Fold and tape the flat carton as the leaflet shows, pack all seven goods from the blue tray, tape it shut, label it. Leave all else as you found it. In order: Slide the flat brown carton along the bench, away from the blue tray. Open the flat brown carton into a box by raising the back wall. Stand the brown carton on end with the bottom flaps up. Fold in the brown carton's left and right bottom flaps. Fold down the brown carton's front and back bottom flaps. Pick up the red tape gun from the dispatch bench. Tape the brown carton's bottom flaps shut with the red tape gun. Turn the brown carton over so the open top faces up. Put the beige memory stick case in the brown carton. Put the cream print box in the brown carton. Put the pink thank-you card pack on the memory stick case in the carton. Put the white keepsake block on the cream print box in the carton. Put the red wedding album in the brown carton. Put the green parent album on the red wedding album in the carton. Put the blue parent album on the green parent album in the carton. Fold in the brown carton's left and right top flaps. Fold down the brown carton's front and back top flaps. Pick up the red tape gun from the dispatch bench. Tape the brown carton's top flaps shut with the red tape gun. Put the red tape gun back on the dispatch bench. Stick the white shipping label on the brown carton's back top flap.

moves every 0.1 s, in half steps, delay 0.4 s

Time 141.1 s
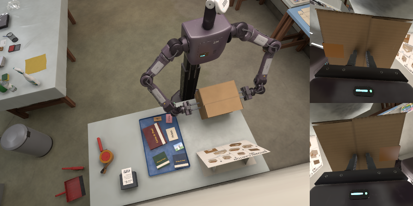C563 R558826405598500522479476595028e456761433 L628826421402500478522523405027e685752483

R484498503433500485500 L472496497432500487500
R484498501432500485500 L472498497432502485500
R484500501432500485500 L470498498432502485500
R484502501433500485500 L470500498432502487500
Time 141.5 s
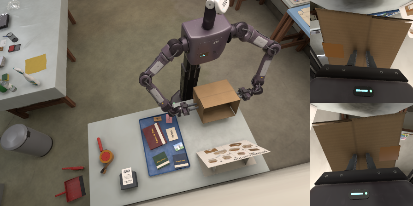C563 R553826405598501521480529594028e454758432 L623826420402500478521471406027e684753479

R484508503433500485500 L470510498432502487500
R484516503432500485500 L472516497432500487500
R486524503434500487500 L472524499433502489500e466538476
R488530502439500487500 L475528500437502488500e463544477
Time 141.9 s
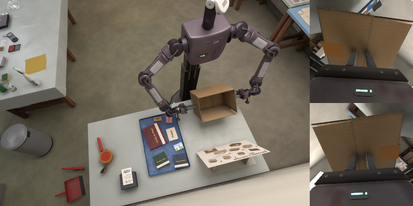C563 R548827404598500521486573567028e453755431 L618826419402501479514427433027e683753475

R492536503450500490500 L479534501450502490500
R499538504463500491500 L487538500464502493500
R504532507480500496500 L491532503480500498500
R506522506491500499500 L493522504492500501500
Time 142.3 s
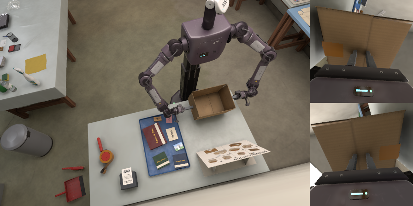C563 R543832404598500520495597523028e454756430 L614831418402500479505403477027e678758470

R508510504 L492510503
L492502503
hold
hold
